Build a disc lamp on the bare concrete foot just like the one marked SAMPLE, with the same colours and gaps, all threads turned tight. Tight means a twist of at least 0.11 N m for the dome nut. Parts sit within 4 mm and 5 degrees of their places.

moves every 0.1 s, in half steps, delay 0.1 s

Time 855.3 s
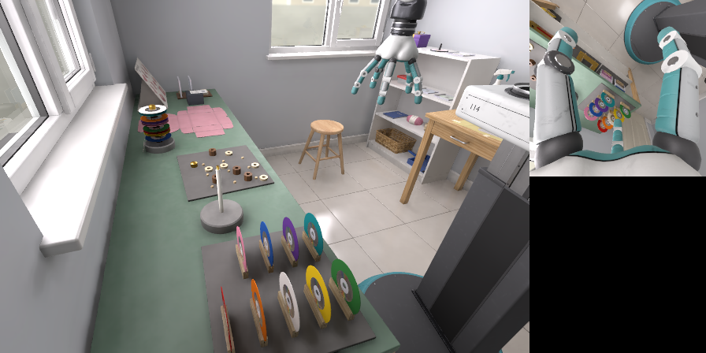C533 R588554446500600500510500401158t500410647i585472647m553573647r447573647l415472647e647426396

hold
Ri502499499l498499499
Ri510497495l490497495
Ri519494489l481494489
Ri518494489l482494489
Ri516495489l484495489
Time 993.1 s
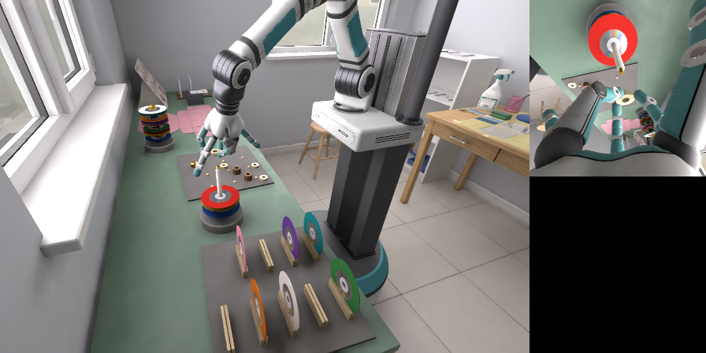C533 R467595419481597517428474565035t500502640i610464630m522529647r476530648l386463628e545486471

R511506469
R508506481
R505502491
hold
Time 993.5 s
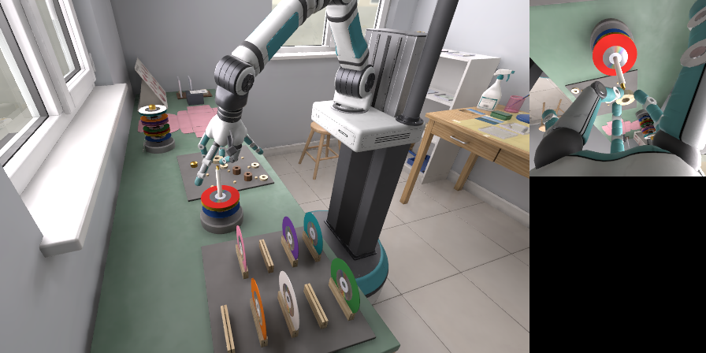C533 R469596412481597517428474565035t500502640i610464630m522529647r476530648l386463628e545488467

hold
hold
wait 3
R500510504502500502500
R500524502506500503500
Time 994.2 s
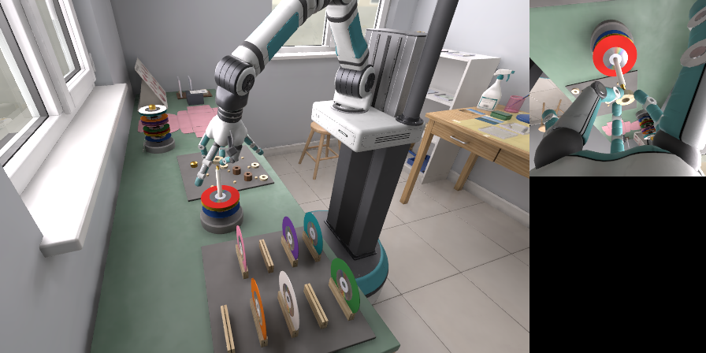C533 R469596412481597517428474565035t500502640i610464630m522529647r476530648l386463628e545489467

R500530502504500504500
R500528502
R500532504500500502500
R502542504502500502500
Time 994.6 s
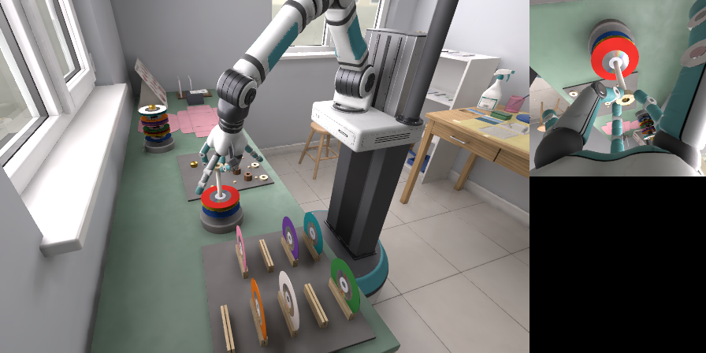C533 R469603412479596520429471564035t500502640i610464630m522529647r476530648l386463628e543491464

R502558502504500504500
R502572502505500506500
R502576502
R502570502
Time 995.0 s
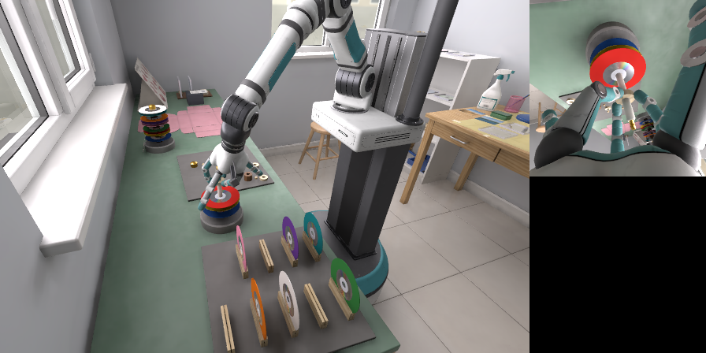C533 R469615412477595523430468563035t500502640i610464630m521529647r476530648l386463628e540496460

R500552502
R500532502
R502514502
hold
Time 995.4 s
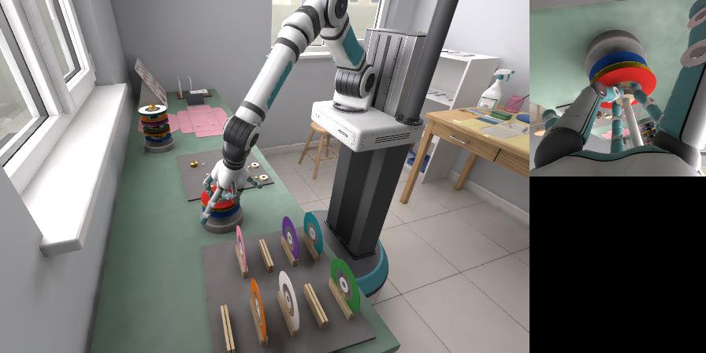C533 R469627412476594523430467563035t500502640i610464630m521529647r476530648l386463628e537501456

hold
hold
R500498502t500501500m502502500r498502500
Rm501502500
Rt500502500
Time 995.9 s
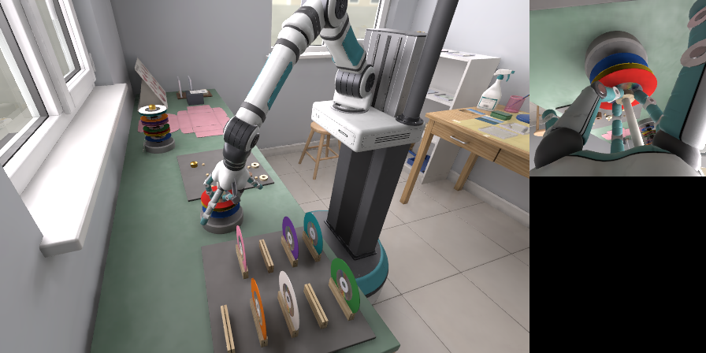C533 R469627412476594523430467563035t500502640i610464630m522529647r476530648l386463628e537502456

Rt500501500m501502500r499502500
Rt500499500m502502500r498503500
Rm502502500
Rt500498500m502502500r498503500
Rt500499500m502503500r498503500
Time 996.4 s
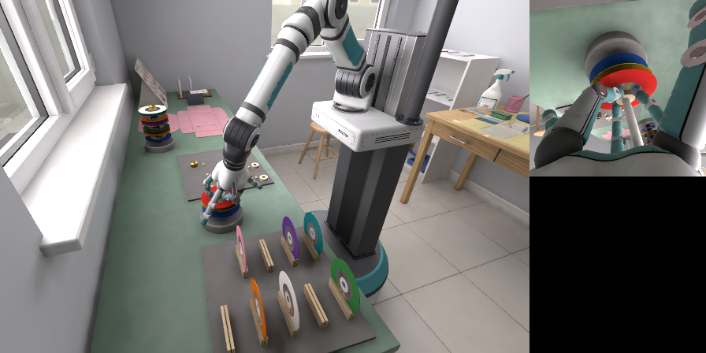C533 R469627412476594523430467563041t500502640i610464630m524532647r473534648l386463628e537502456

Rt500501500r498503500
Rt500501500m502503500r498503500
Rm502503500
hold
R504494500t500487504i503499499m497497499r504497499l501500501
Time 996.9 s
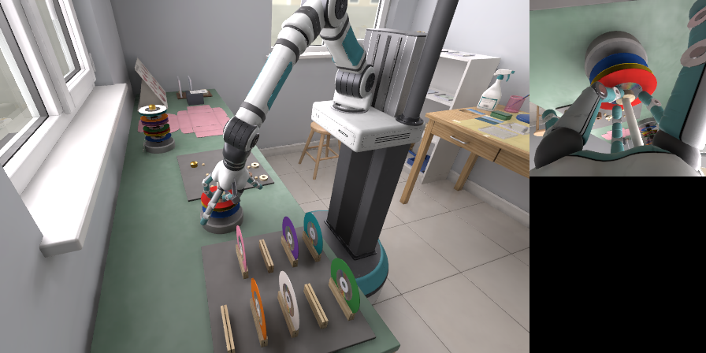C533 R469627412476594523430467563048t500502640i610464630m527537648r470538648l386463628e537502456

R521480484t500477507m495493499r506494499
R539466468t500479506m493491499r508492499
R552454457m493490500r507491500
R558448453500498500500m493490500r507491500
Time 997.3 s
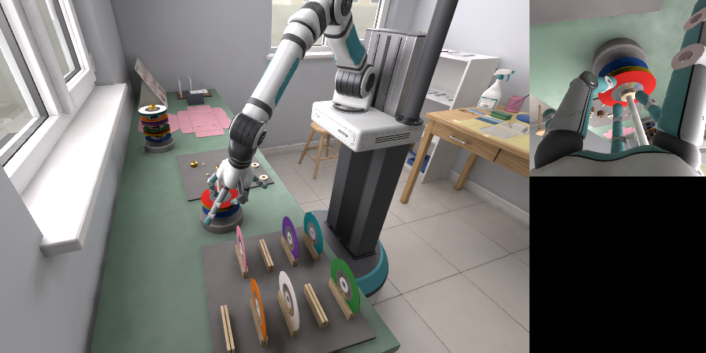C533 R475623407476594523430467563047t500481646i613463629m522530647r477532647l387463629e540500455

R562440448498490498500m493490500r507490500
R567440444498482496500m495494500r507490500
R573452439495472494500m496495500r504495500
R578470435495466492500m497496500r504495500
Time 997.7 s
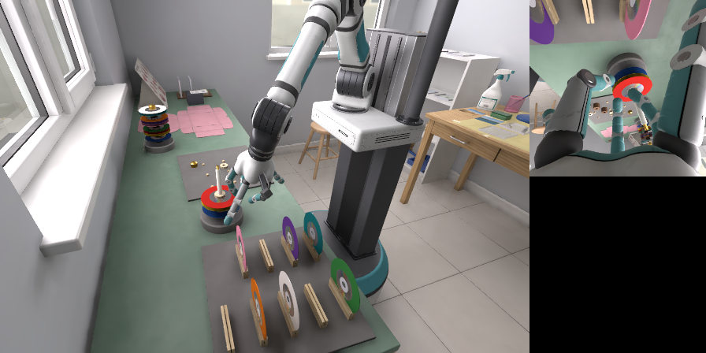C533 R488611395475595519424469556032t500479647i612464630m514520647r485521647l387463629e548495455

R582486432495462492500
R584492428493462493500
R584496430493462495500r501499499
R582496430493462495500
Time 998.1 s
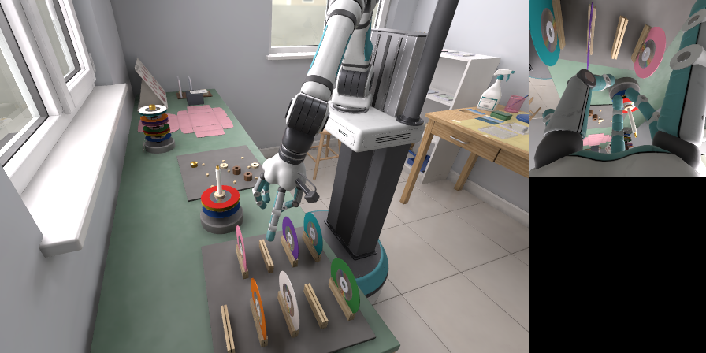C533 R506608379476597508409475534026t500479647i612464630m512517647r488517647l387463629e556492453

R582498430494462497500
R584500430492462497500
R584506430492462499500
R580510433492462499500
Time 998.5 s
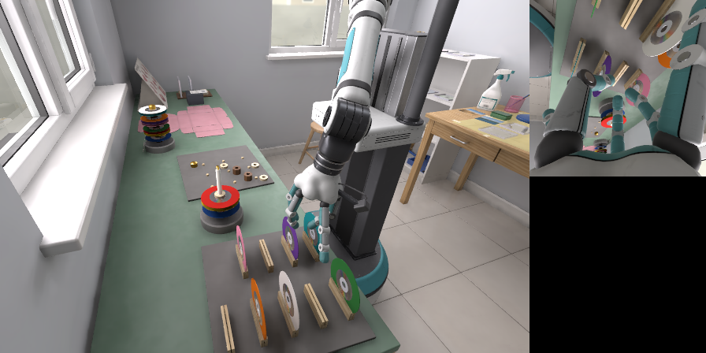C533 R524609363477597497403478508025t500479647i612464630m512517647r488517646l387463629e563493449

R575516439494466501500
R565518446494470501500
R554518455494474501500
R543516466494480501500
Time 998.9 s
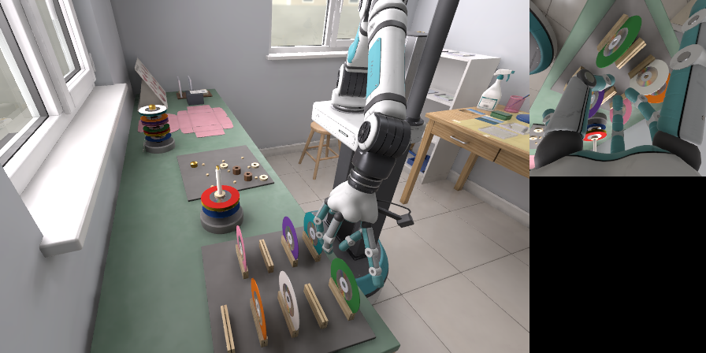C533 R539613350479597488404477485026t500479647i612464630m512517647r488517646l387463629e569497443

R530512477496486500500
R519508486498492500500
R509502493498496500500
hold
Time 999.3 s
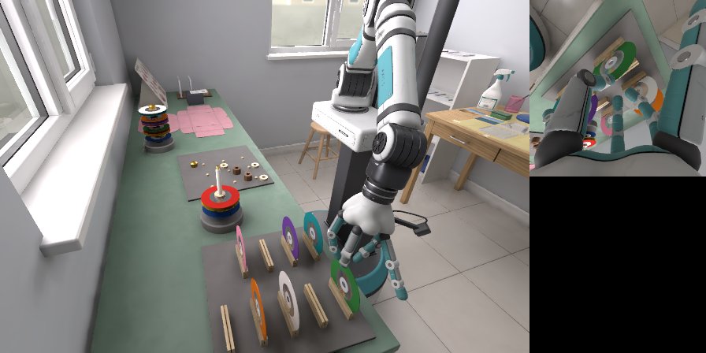C533 R545615344479597484406476477026t500479647i612464630m512517647r488517646l387463629e571500440

hold
hold
hold
R500512504t500502500m499498500r501499500
R500528504t500505500m497495500r503496500
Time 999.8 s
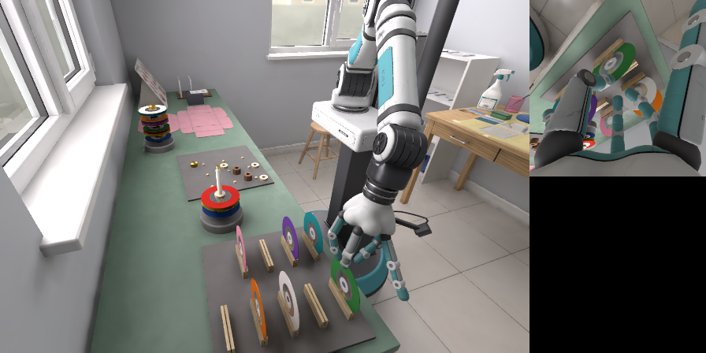C533 R545615344479597484406476476025t500479647i612464630m512517647r488517646l387463629e572500440

R501534506t500505500
R500528504t500505500m496495499r503496500
R500516504t500505500m496495499r503496500
Rt500505500m496495500r503496500
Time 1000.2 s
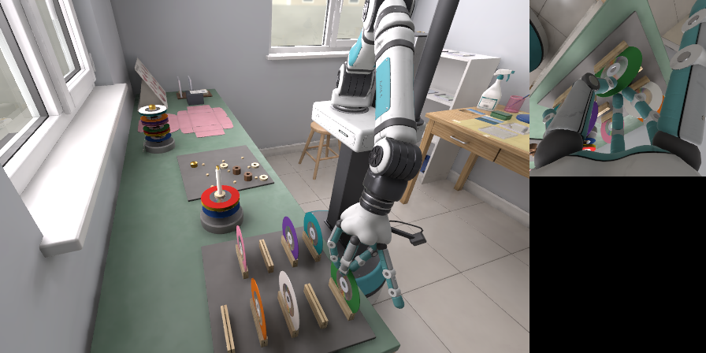C533 R545622345479597484406476476014t500485647i612464630m508511647r491513647l387463629e571502438

Rt500506500m497496500r503496500
Rt500506500m497495500r503495500
Rt500506499m495494501r504495499
Rt500502499m496495501r505494501
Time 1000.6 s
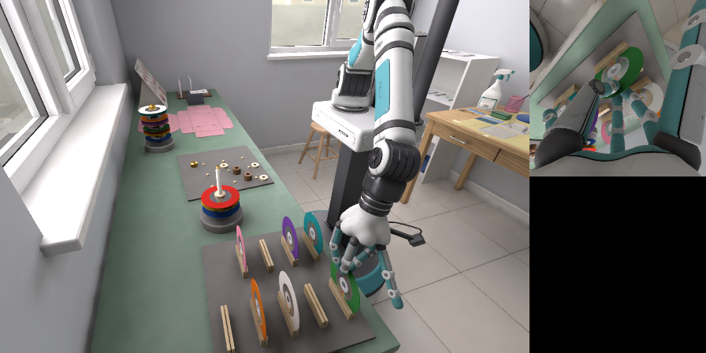C533 R545623345479597484406476476004t500492647i612464630m506507648r493509648l387463629e571503438

Rt500503498m496496496r505494500
R500494502t500508495i499500501m493493492r506494494l502501502
R500472502t500513492i496501504m491490489r508491489l505502505
R500446502t500514492i493502506m490489490r509491489l507503506
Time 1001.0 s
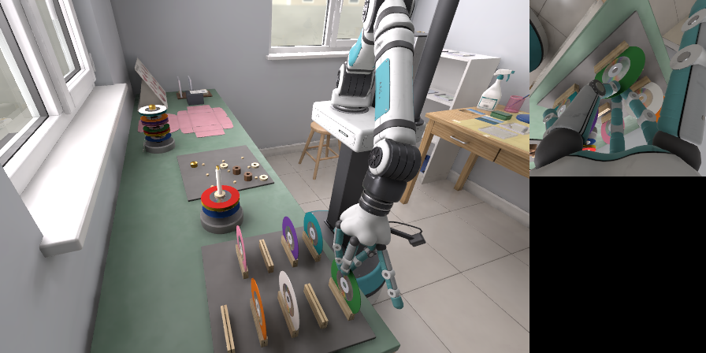C533 R544622345479597484406476476000t500493646i611464631m506506648r494506649l388463630e571503438

R500424504t500512493i493502506l507502506
R500412504i494502505m491488491l506502505
R497400506498502500500i494502504l506502505
R489396511496506498500
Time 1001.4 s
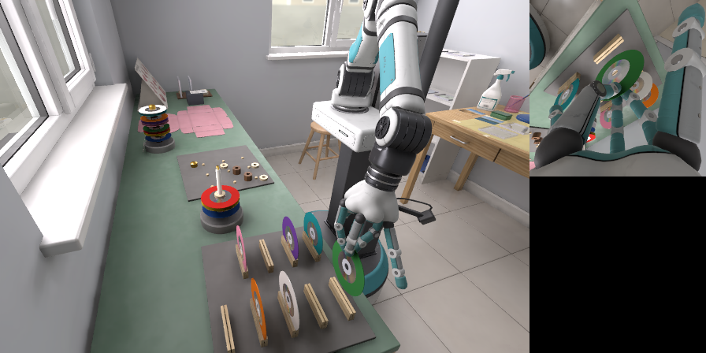C533 R544606345479596484406476477000t500495646i604466637m505507648r493507647l396466637e572497443

R472412523488514495500
R457438534481520494500t500510494i495502503
R448466543479526492500i493502504l501500501
R444488547477528490500
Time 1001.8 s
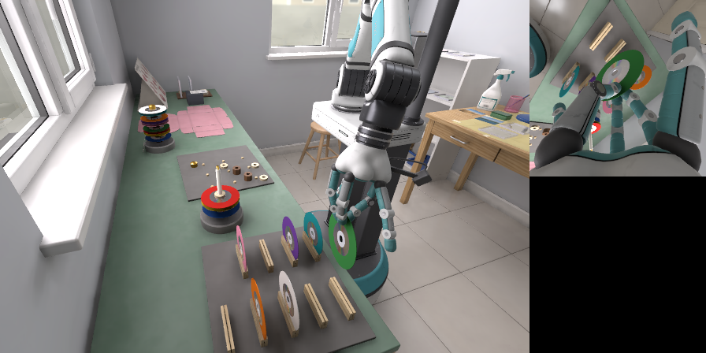C533 R537589350481595476403478490000t500495646i598468641m505507648r493507647l400467640e571487454

R444498549477528488500i495502503m491487491
R446498549477528488500
R448498549477526488500i497501501
R450500549477526486500
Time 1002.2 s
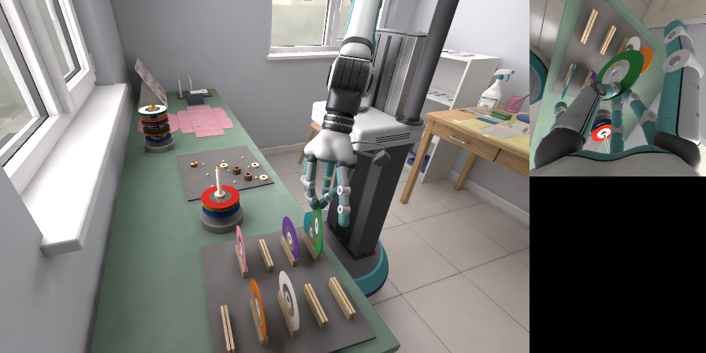C533 R525589359482592464402487514000t500495646i592470644m505506648r494507647l402468641e568481465

R452498550476526484500
R453498552476526484500i499500501m490487490
R455500554476526482500
R457500554478524482500
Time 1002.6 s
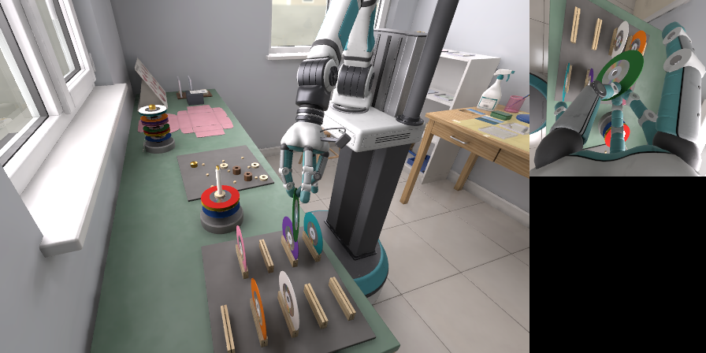C533 R515589370485586451406502534000t500495646i590471645m505506648r494507647l402468641e566478474

R458500552478522482500
R460498550480522482500
R463500554480522480500
R463498556478522478500
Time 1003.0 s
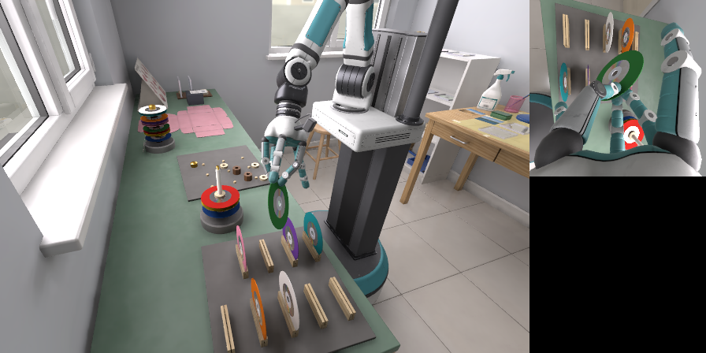C533 R506589380487580441414521547000t500495646i589471645m505506648r494507647l402468641e563476480

R463498556478522478500
R463498556478522476500
R467500557478520474500
R467500559480520474500
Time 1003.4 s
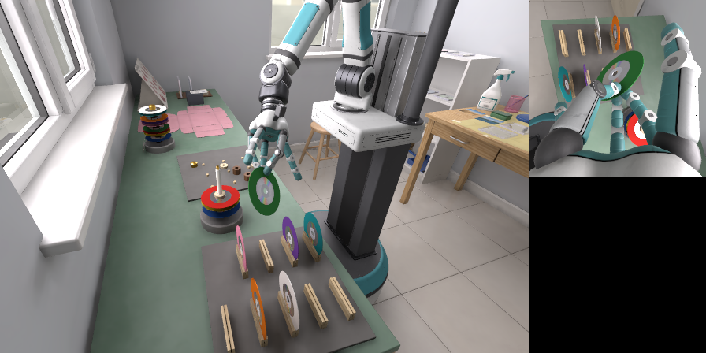C533 R498589392490571430429544555000t500495646i589471645m505506648r494507647l402468641e561475485

R469500561480518474500
R471500561480518474500
R471500561480518474500
R474500563479516472500
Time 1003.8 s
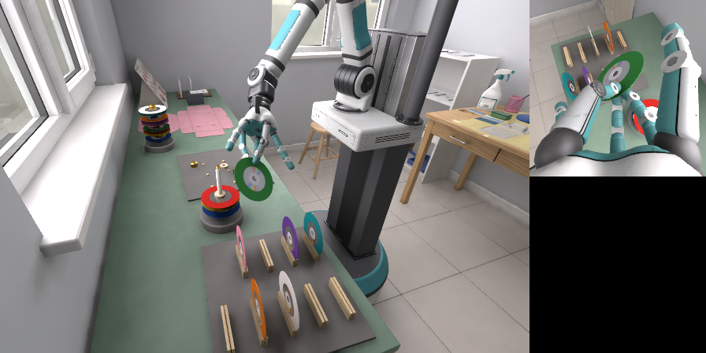C533 R491589404493561421447565555000t500495646i589471645m505506648r494507647l402468641e556476489

R474500563481514470500
R476500564481514470500
R478502564481514470500
R480504564481512470500
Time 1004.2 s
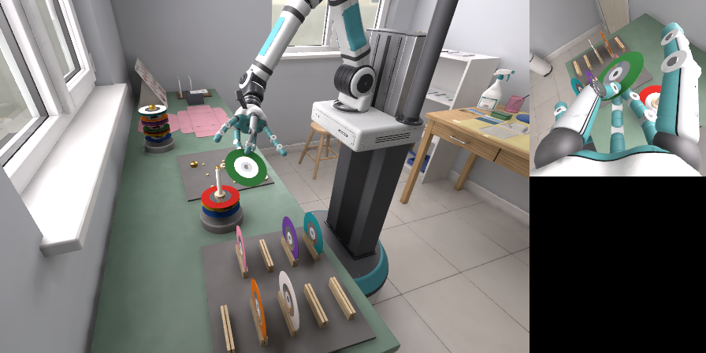C533 R485589417496550414470582549000t500495646i589471645m505506648r494507647l402468641e549477493

R483502560483510471500
R487502555486508475500
R490502545488506479500
R491502537488504483500
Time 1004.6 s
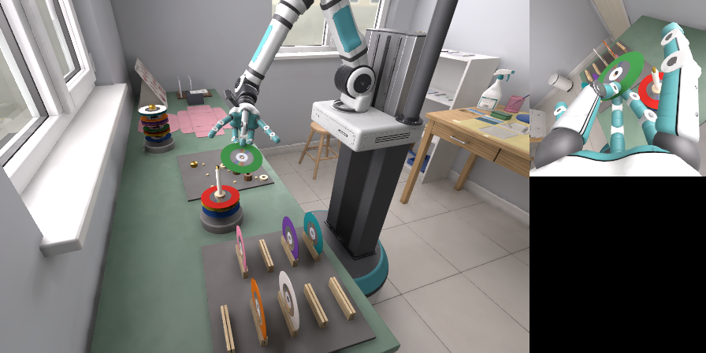C533 R482589429499540408490591540000t500495646i589471645m505506648r494507647l402468641e542480497

R494500527493504487500
R496500518495502490500t500510494i501500499m490486489r510491492
R499498510
R501498506498500498500
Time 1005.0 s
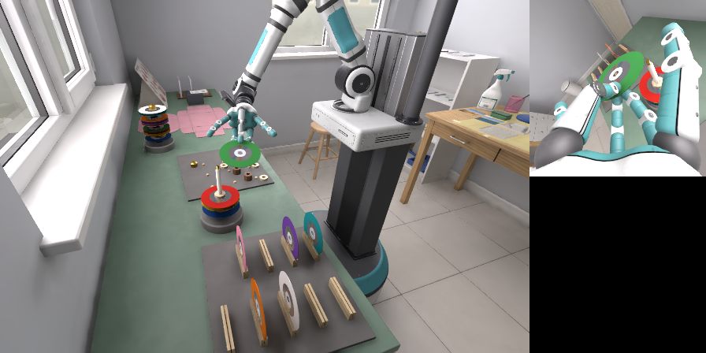C533 R480590434500535406500594535000t500495646i590471645m505506648r494507647l402468641e537483500

Ri499500500m490487490r508490492
hold
hold
hold
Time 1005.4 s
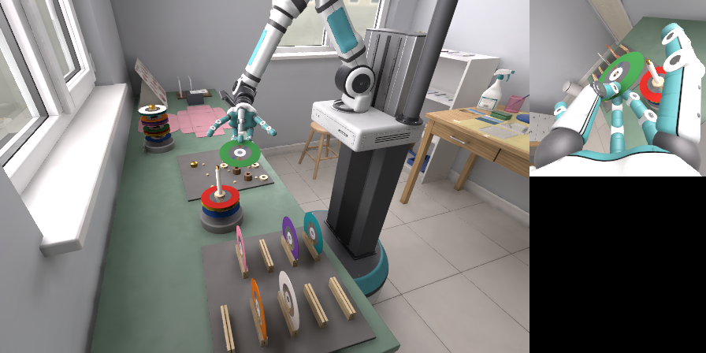C533 R480590434500535406500594535000t500495646i589471645m505506648r494507647l402468641e537483500

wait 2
R473506492500502498500r510490492
R442514483498504496500
R428520480495504494500
R434522482
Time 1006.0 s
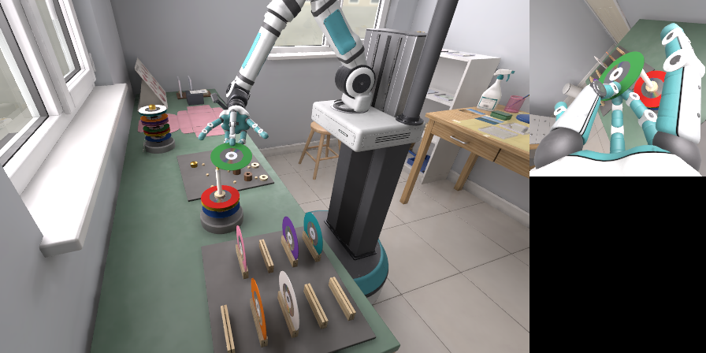C533 R472592432499534406502594534000t500495646i589471645m505506648r494507647l402468641e532486499

R457528488498502498500
R482530496
R496532500
R500532502
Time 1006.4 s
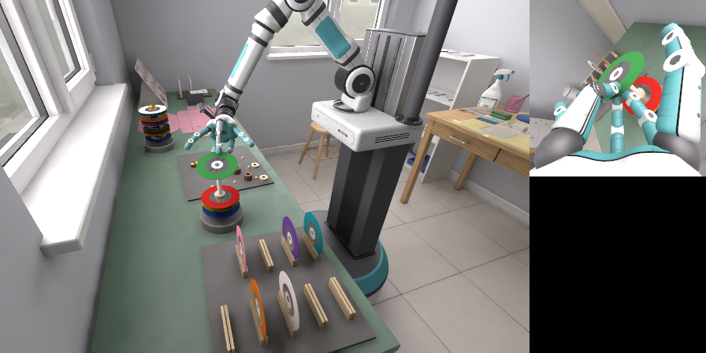C533 R464598429499533406504594533000t500495646i589471645m505506648r494507647l402468641e523493497

R502544502
R502556502t500509494r511490491
R502576502r509490492
R502584500
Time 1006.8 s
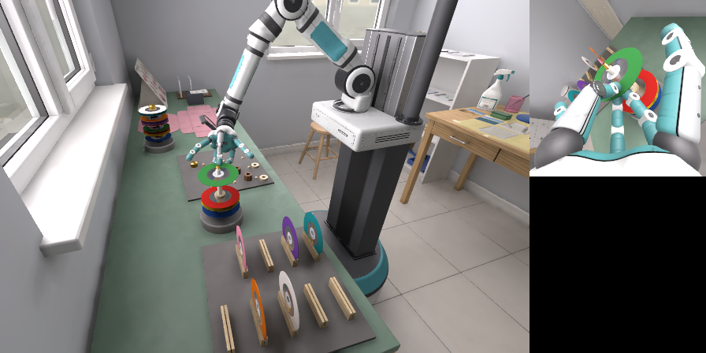C533 R464609430499533405504594533000t500494646i589471645m506506648r494507647l402468641e517499496

R502568502
R502544502
R502520500
hold
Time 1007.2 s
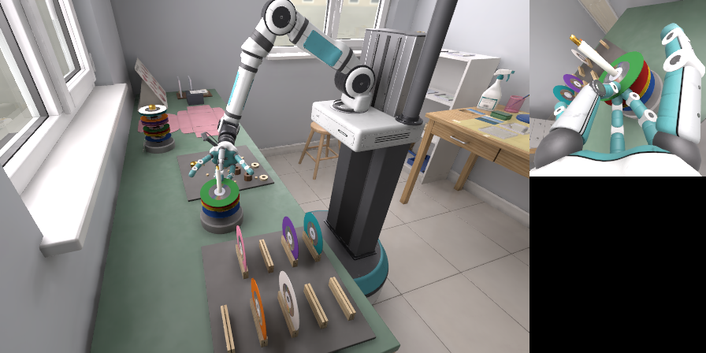C533 R464623429499533405504594532000t500494646i589471645m505506648r494507647l402468641e509509495

hold
Rt500507496m493490492r506493494
R500498500t500502499m497497498r502497498l499500500
Rt500499500m500501500r500501500
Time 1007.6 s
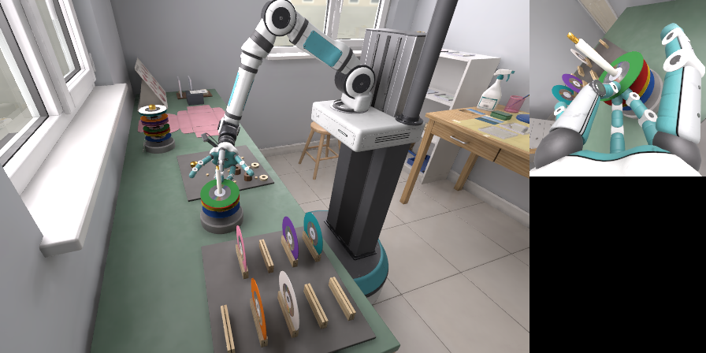C533 R464623429499533406504594533000t500494646i589471645m506506647r494507647l402468641e509510495

R502498502
R501494514t500499500m501500500r500501500
R501488532m500500499r500500499l501500501
R503476556502500500500t500497499m501502499r499502499
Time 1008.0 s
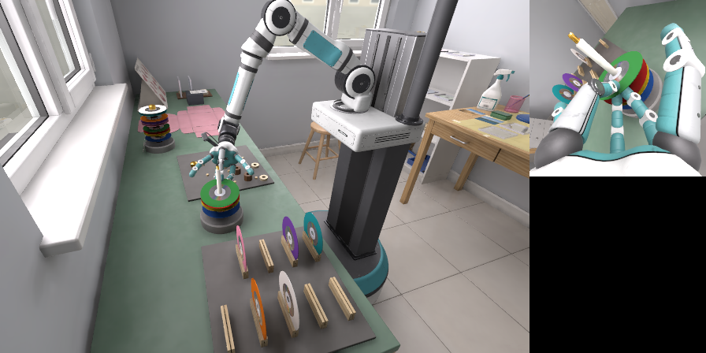C533 R464622431499533406504594533004t500492646i589471645m507507648r492509648l401468641e509510496

R506468572506498503500t500493499i508498496m503506499r497505499l496498497
R512478565519496508500t500489500i513496492m505508500r496507500l493498494
R516500549529494513500t500488501i513496492m506509500r494509500l494498496
R519512536534490517500t500489501i512496492m506509500r494510500l490497492
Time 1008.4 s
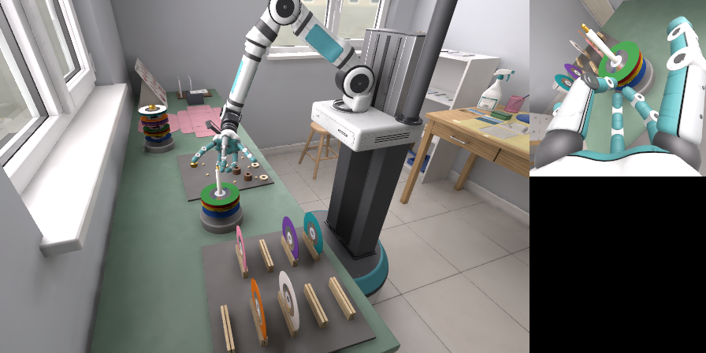C533 R466618444499541409500591542018t500483646i597468640m510513647r489513646l399467639e513503503

R519514532536488517500t500489501i509497494m506510500r493510501
R519514530535488515500t500489500i507498495m507510500r493510500l495499496
R519514530535488515500t500491500i506498495m506509500r494508500l495499496
R519516530535488513500t500494500i505498496r497505500
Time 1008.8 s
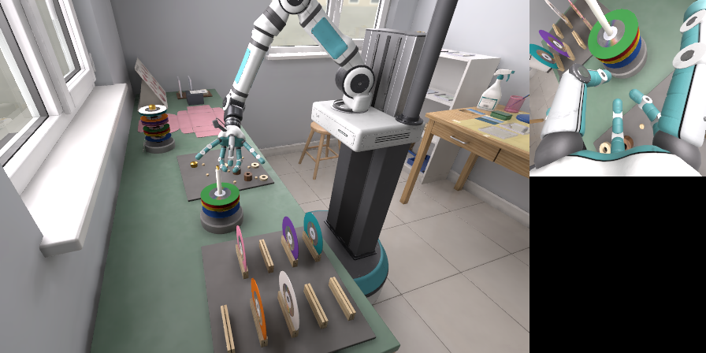C533 R470622452499563422485577562045t500469647i608465633m517524647r482525647l391465633e521495503

R519516530535488513500l497499497
R521516530535486513500
R521514530535484511500l497499497
R519516528535484509500
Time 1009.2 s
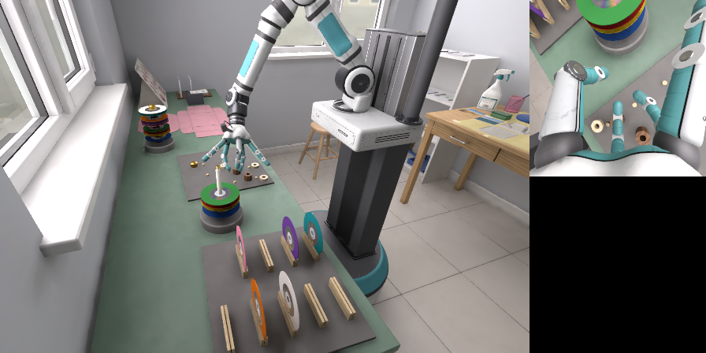C533 R474627459499581441472557578054t500465647i613463629m520528647r480528647l389464631e527490501

R519518530535484509500
R521516530535484509500
R519516530535484507500
R519516528535482505500
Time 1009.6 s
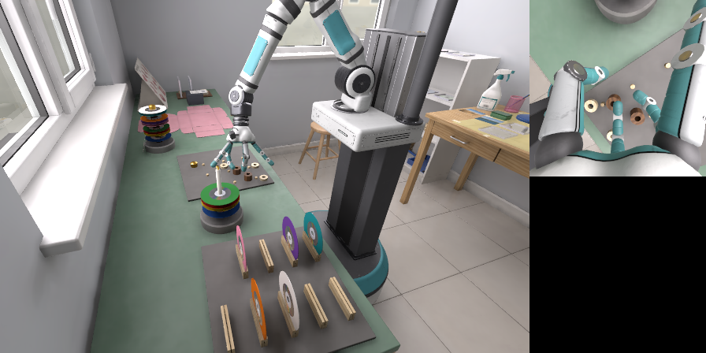C533 R478631466499593463459533585054t500465647i613463629m520528647r480528647l388464630e532486498

R519516528535482505500
R518516526532484503500
R516514525528486501500
R512512521524488502500
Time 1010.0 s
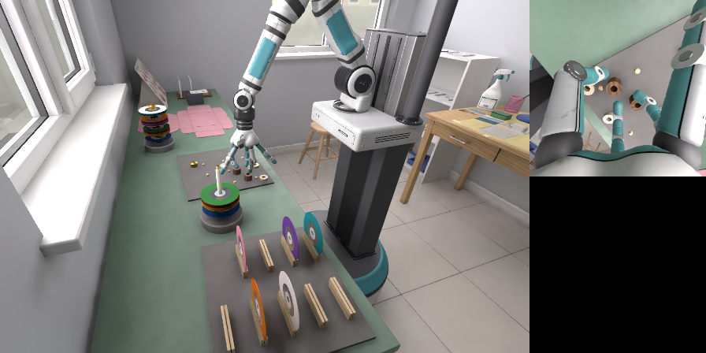C533 R481635472500599486448512584054t500465647i613463629m520528647r480528647l388464630e533486494

R510508517518490500500
R509506511512492501500
R507502509510494501500
R505500506
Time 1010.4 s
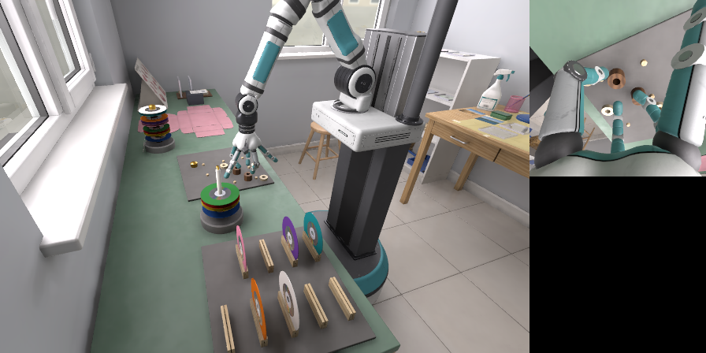C533 R483637475500600498442501581054t500465647i613463629m520528647r480528647l388464630e533486491

hold
hold
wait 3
R502518502t500504500m498497500r502497500l499499499
R502536502t500507500m496494500r504494500
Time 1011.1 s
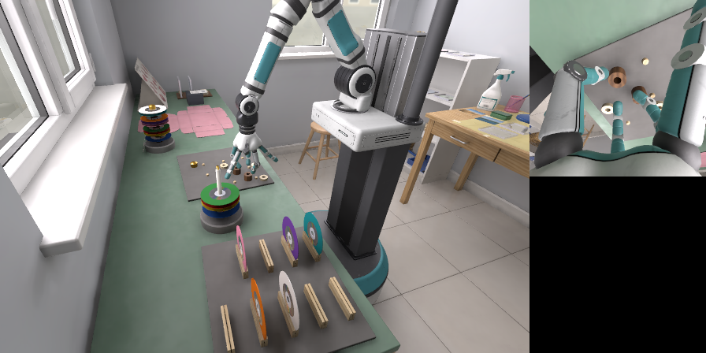C533 R483637475500600500441500581054t500465647i613463629m520528647r480528647l388464630e533486491

R500542500t500510500m494492500r506492500
R500532500t500508500m495493500l499500499
R502518502t500504498m498496498r502496498l500501500
Rt500501500m499499500r501499500l500500499
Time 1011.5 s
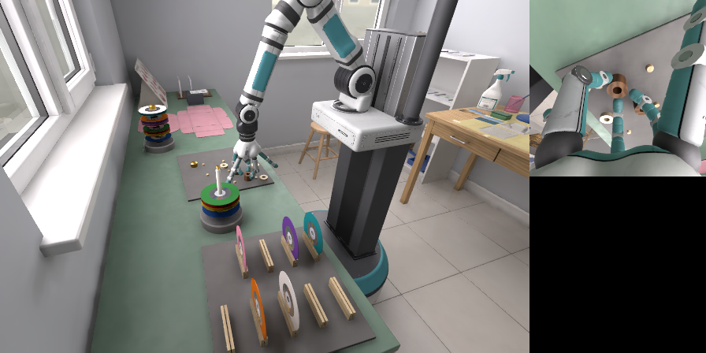C533 R483645475500600500441500581036t500475647i613463629m515521647r485521647l388463630e528491489

Rt500503500m498497500r502497500
Rt500503499m498498499r502498499l498499498
Rt500508496i497501503m495493497r505494497l500500499
Rt500512494i493502506m494491495r506491495l503501502
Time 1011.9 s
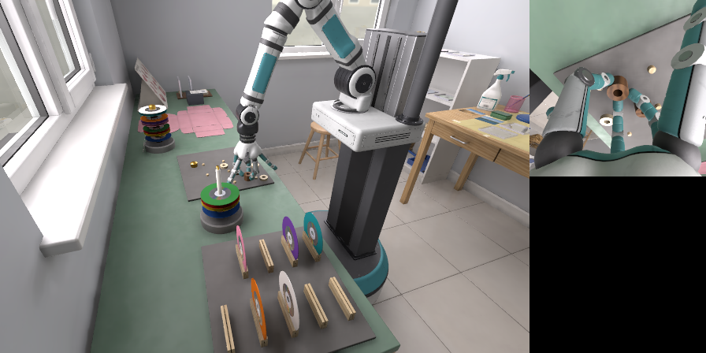C533 R483646475500600500441500581031t500477646i613463629m514519647r486519647l391465633e527491489

Ri493503506l505502504
R500494502t500509496i494502505m495494496r504493496l504501503
R500468500t500507497i494502505m496495497r503494497l502501502
R500436498500498498500i494502505
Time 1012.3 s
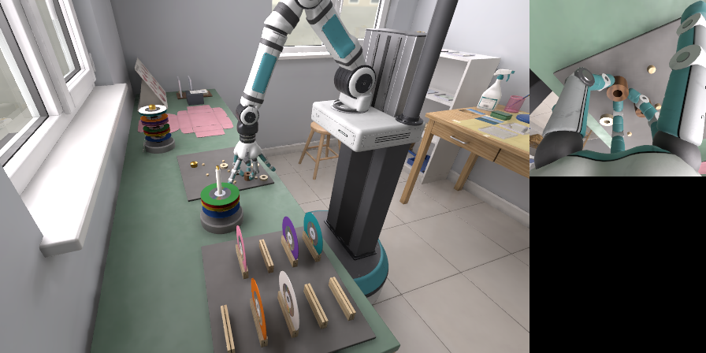C533 R483645475500600500441500581029t500478645i606466635m513518646r487519646l399467639e527491489

R497412486500494498500i494502504m497495498l500500499
R490404473500488500500t500508496i497501502r504494497l501500500
R482404457500480500500t500509496m496494497r505493497l502501501
R479410446500476500500t500511495i498501501m495493496r505492496l506502503
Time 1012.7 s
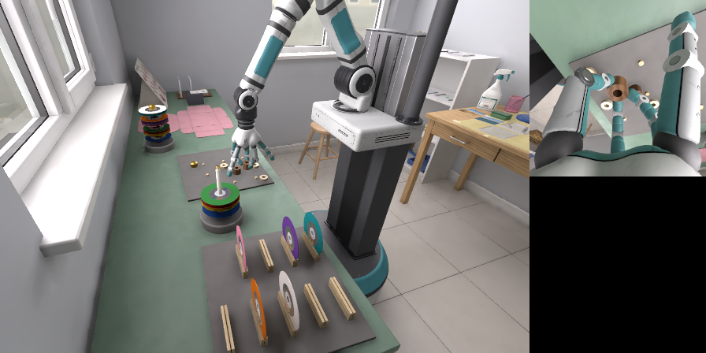C533 R482629472500600500438500578029t500478646i599468641m513518646r487519646l401468640e539483491

R477414442500474498500m495492495r505491495l506502504
R477414440500472498500i497501502l506502503
R476416438500472500500i496501502m495492496l505501502
R474420434498472500500
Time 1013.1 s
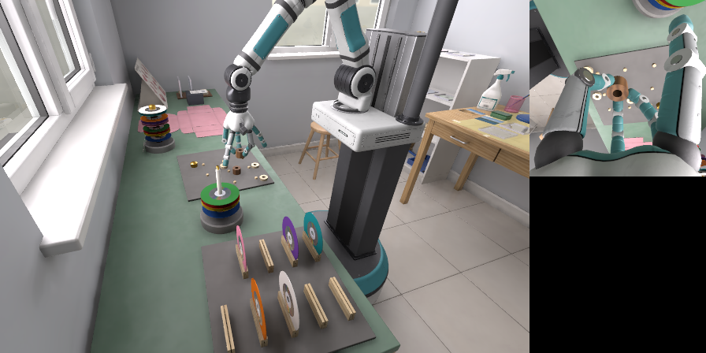C533 R477610460500600500424500565028t500478646i597469642m513517645r487518646l406470643e547479490

R471428428498468500500t500511494i498501501m495493496l503501501
R469438422500466500500i498501501
R469458420500464500500t500510495i498501501m496494497r504492496
R469474422500464500500t500508496m496495498r503493497
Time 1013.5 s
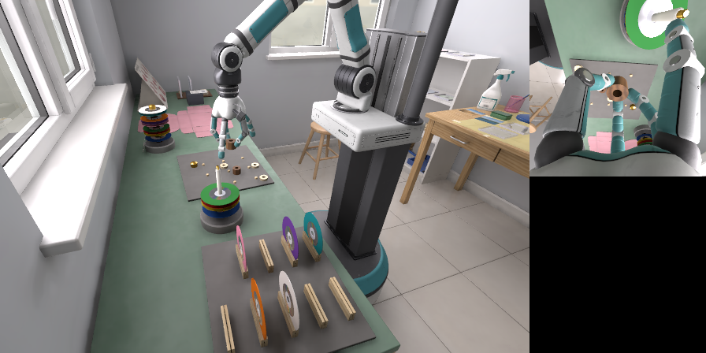C533 R471594444500600500411500545028t500478646i593470644m513517646r487518646l411471645e548479486

R471490428500468500500t500510495i498501501m496494497r504492496
R474496436498472500500t500507496m497495497r503494497
R479500450498476500500i498500501
R486500461498480500500
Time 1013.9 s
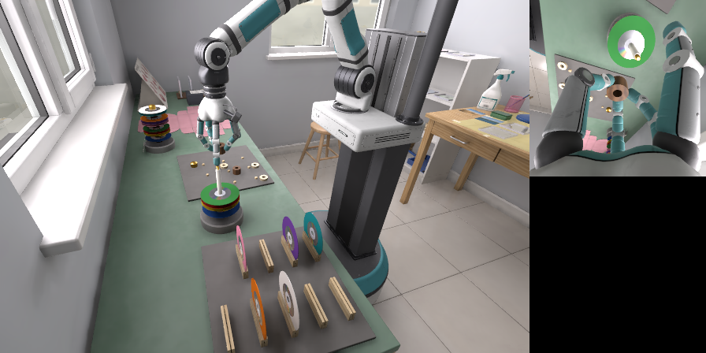C533 R464592428500600501402500522029t500478646i591471645m513518646r487519646l411471645e541485479

R490500473498486500500m497496498
R492500483498492500500
R497498492
hold
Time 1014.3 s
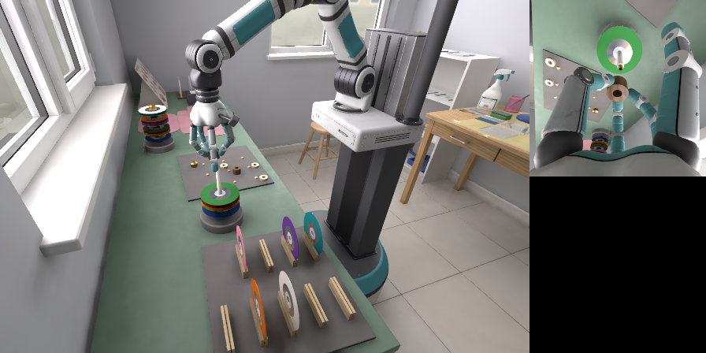C533 R461592421500600500401500511029t500478645i590471645m513518646r487519646l411471645e538488475

hold
hold
hold
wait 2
R513506491502500502500
